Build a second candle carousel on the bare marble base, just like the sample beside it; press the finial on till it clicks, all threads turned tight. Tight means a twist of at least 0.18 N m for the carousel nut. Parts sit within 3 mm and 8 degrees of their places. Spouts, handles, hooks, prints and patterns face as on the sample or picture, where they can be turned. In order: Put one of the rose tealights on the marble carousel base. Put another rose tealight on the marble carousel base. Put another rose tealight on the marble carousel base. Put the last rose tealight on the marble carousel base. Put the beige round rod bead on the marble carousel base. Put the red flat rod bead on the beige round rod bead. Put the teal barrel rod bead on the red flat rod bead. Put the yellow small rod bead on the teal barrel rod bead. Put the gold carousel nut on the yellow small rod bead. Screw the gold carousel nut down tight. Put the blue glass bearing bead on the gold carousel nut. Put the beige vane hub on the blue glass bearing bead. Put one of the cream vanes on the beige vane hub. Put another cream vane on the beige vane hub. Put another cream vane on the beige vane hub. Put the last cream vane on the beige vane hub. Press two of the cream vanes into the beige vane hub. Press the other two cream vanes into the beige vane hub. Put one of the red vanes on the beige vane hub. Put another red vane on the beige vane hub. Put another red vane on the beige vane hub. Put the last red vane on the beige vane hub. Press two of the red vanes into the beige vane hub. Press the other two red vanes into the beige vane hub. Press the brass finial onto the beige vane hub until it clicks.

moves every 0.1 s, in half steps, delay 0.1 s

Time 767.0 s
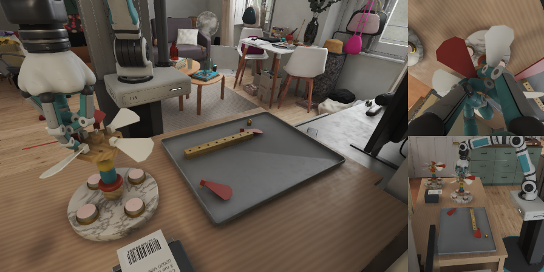C534 R442556332503600491591501542026t500529598i517494647m505485615r496483613l482494646e431469436

Ri501500500
hold
hold
R501476504500504498500
R505454507500510498500
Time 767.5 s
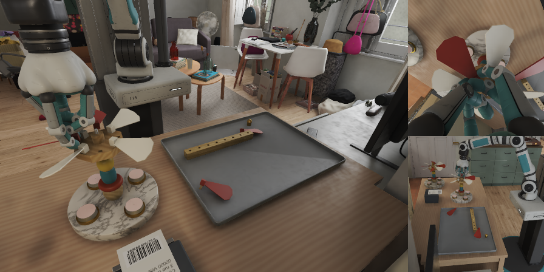C534 R442556333503600491591501541026t500529598i517494647m505485615r496483613l482494646e431469437

R519448521500520498500
R536458537502532498500
R556472552503542496500
R572490565503550496500
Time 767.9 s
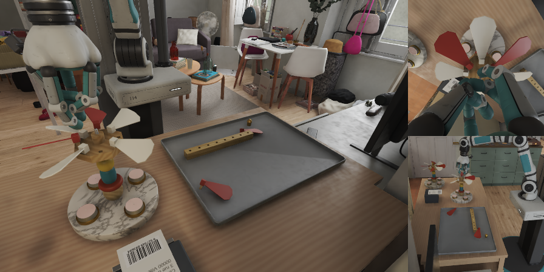C534 R446546337503600491596500527026t500529598i517494647m505485615r496483613l482494646e432467442

R577506572505552497500
R575518573505552497500
R573526571505552497500
R571530571505552497500
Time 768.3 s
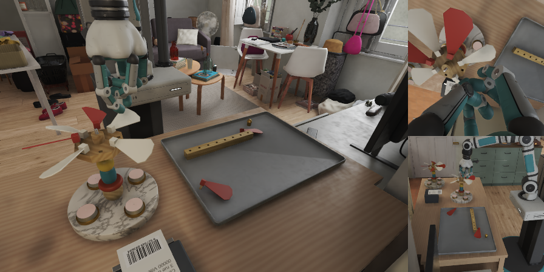C534 R465548354502600493599497484026t500529598i517494647m505485615r496483613l482494646e435463454

R572534569503554494500
R570538569503554494500
R568538568505552497500
R568540568505552497500
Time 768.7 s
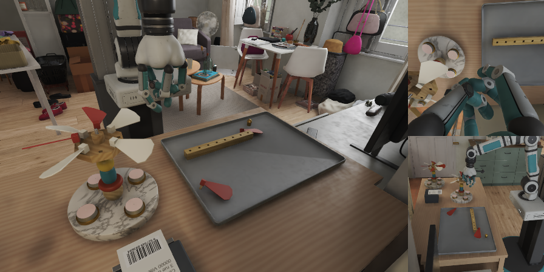C534 R481556369501600494584496446026t500529598i517494647m505485615r496483613l482494646e436462459

R570542567503552496500
R568542566503554496500
R566542568504554499500
R566542568504552499500
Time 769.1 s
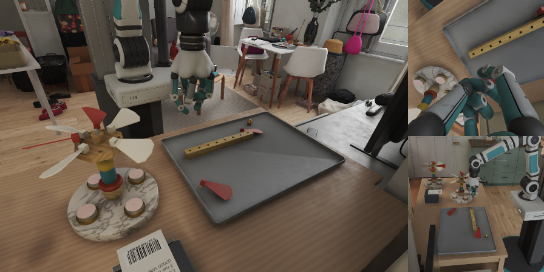C534 R495565382501600496560496420026t500529598i517494647m505485615r496483613l482494646e438462460

R568544568503552496500
R566544568503554496500
R566544566502554498500
R564546564502552498500
